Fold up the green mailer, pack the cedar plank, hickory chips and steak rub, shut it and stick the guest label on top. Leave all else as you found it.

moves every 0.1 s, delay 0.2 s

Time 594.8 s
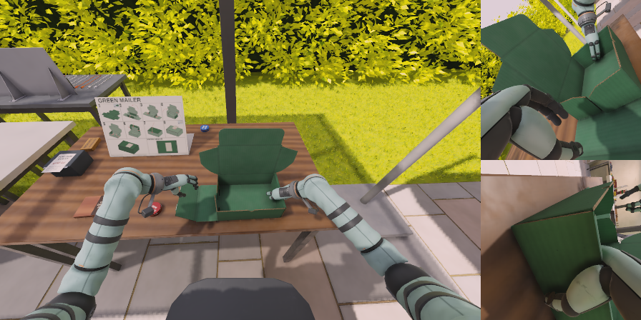C547 R538651340501588548400503495008t513528604i517548603m504551604e596614260 L452625330520597516424526440034t513484605i518437606m503437605e408620249 E500542

L475511496487473488500e505506477
Rt497507497 L480514497488472490500e511508478
L482516497489472490500e514508479
L485519497489474490500e517509481
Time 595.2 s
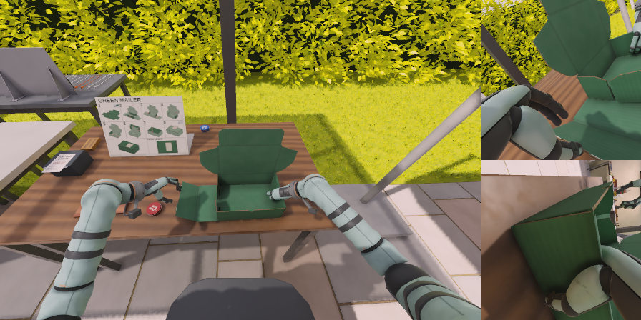C547 R538651340501588548400504495008t513528604i517548604m504551604e596614260 L440629327536593507459522411034t513484605i518437606m503437605e406621240 E500542

L488523497489477490500
L497531499490483490500
L505536501491489490500
Rt498507498 L513531502493493492500
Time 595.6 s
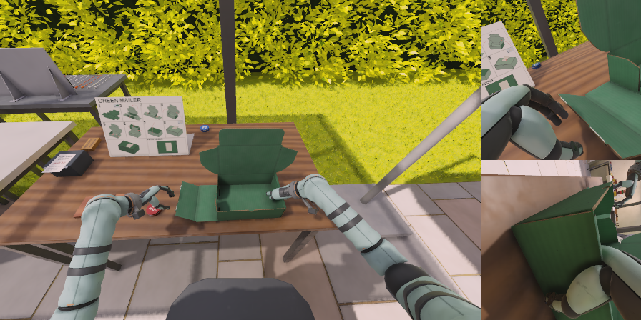C547 R538651340501588548400504495008t513528604i517548604m504551604e596614260 L434638326548587507497510401034t513484605i518437606m503437605e413625231 E500542

L518522502495496495500
L522511502498498498500
L525503503e506502500
L527500503e503501501
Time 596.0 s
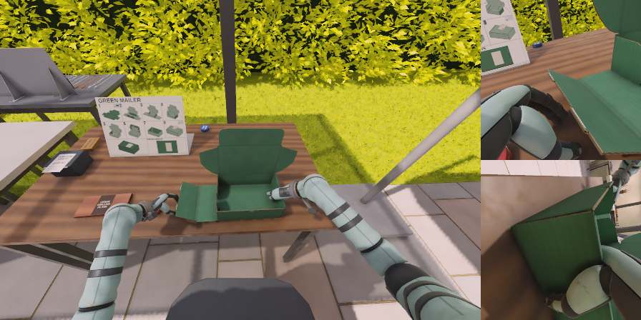C547 R538651340501588548400504495008t513528604i517548604m504551604e596614260 L440650326557582504507500400034t513484605i518437606m503437605e420627230 E500542

L525500502e503501502
L516500501e502500501
L507498501e499500501
L505489501502502503500e494498501
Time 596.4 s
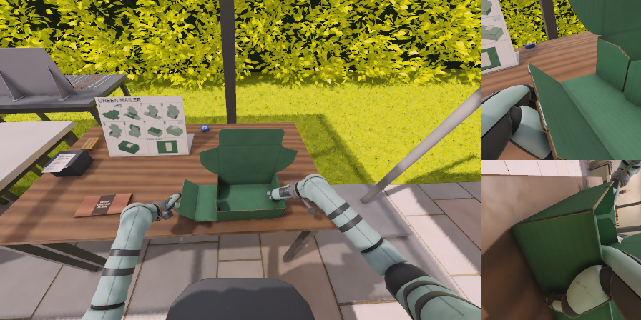C547 R538651340501588548400504495008t512528604i517548604m504551604e596614260 L450651327557582505508500400034t512484605i518437606m503437605e423628230 E500542

L507480500506504507500e494498501
L510476500511509510500e493498501
L513477501515515512500
Rt499507498i500498500 L513481502518519511500
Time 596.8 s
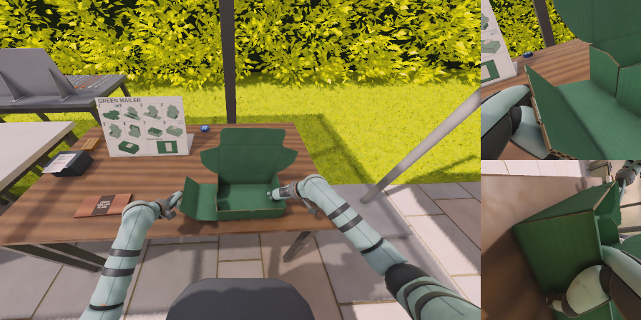C547 R538652340500588548400503495008t512529604i517549604m504551604e596614260 L452646327551585508503507400034t512484605i518437605m503437605e421627230 E500542

L512486502518523509500
L512489502517525508500i501500500
L512490503517526506500e475489513
L512491504516527505500e477488518
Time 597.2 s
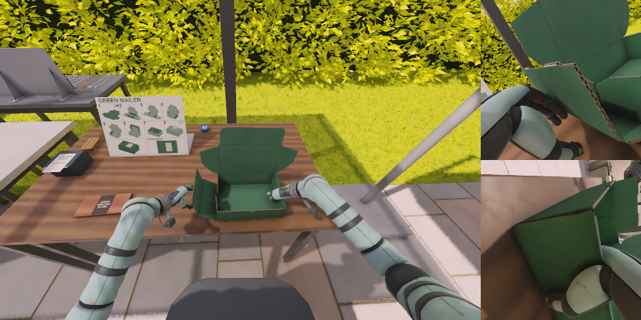C547 R538651340500588548400503495008t512528604i517548604m504551604e596614260 L457638328541590517471530409035t513484605i517437605m503437605e414625232 E500542

L512492506514528504500e479487524
L513494507513528502500i501499500e485488529
Ri500499499 L515495507512529500500e493490532
L517495508510529499500i501498500e500492536
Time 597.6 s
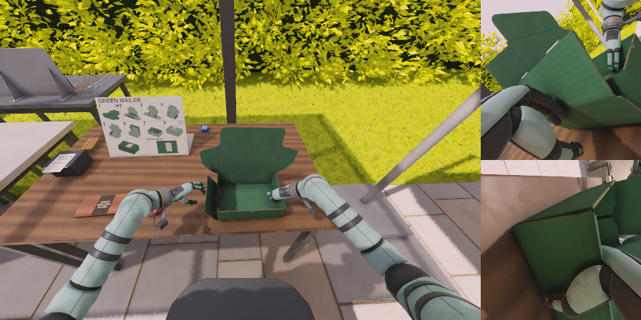C547 R538652340500588548400503495008t513528604i517548604m504551604e596614260 L462635330543588520436546438034t513485605i517438605m503437605e404620240 E500542

L518494508508529499500e506492539
L521495508506526498500e510491539
L522497507503522498500i500497500e513491536
L521504505501514499500
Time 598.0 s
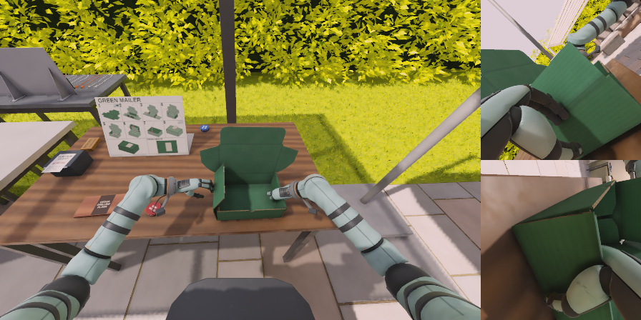C547 R538651340500588548400503495008t513529604i517548604m504551604e596614260 L469633333552585512418553477034t513485605i518438605m503437605e404616255 E500542

L521511503500507500500i500493501
Rt499509497 L517511500500503501500i500488502m500490503
Ri500501501 L514505499i500483504m500485505
Rt500513496 L511503499i500479504m500482505
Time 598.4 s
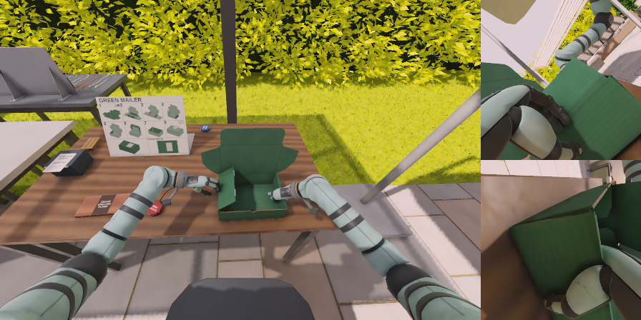C547 R540652340500587548400503494012t512524605i517547603m504551604e597614260 L476635335555583505417555494023t513485605i518449602m503449601e410614266 E500542

Rt500515496i500501500 L510502499499500501500i500476504m501480506
Rt500516496 Li501474503m501478505
Rt500518495 L509503500i501472502m501476505
Li501470501m500475505
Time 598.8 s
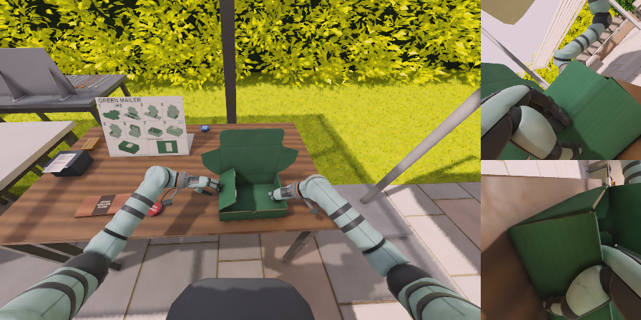C547 R540652340499587549400503494014t512523605i517548604m504551604e597614259 L476635335555584505417555494024t513485605i517448603m504447602e410614267 E500542

Rt500520494 Li501469501m500474505
Rt501521494 Li501469500m500474505
Rt501522493 L512503499i501468500m500473505
Rt501523493 Li501468499m500472504
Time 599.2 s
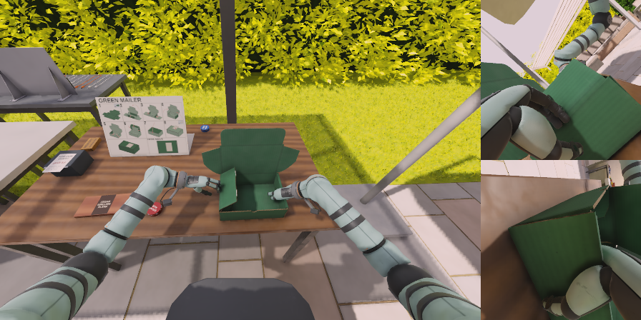C547 R540652340499587549400502494014t512523605i517549603m504551604e598614259 L475635335555583505417555494028t513485605i517444604m504443603e410614267 E500542

Rt501523492 Li501467498m499472504
Rt501524492 Li501467497m499472503
Li502466497m499471503
Rt501525492 Li502466497m499471503
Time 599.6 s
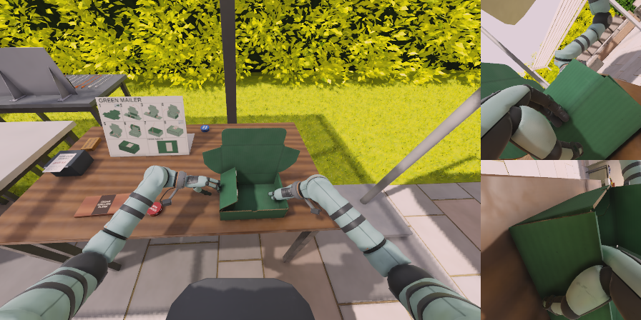C547 R540652340499587549400502494013t513523605i517549603m504551604e598614259 L475635335555583505417555494031t513485605i517441605m504440604e410614267 E500542

Rt501525491 Li502466497
Rt501526491 Li502466496m499471502
L512505499
Rt501527491 L507505499499501502500i502466495
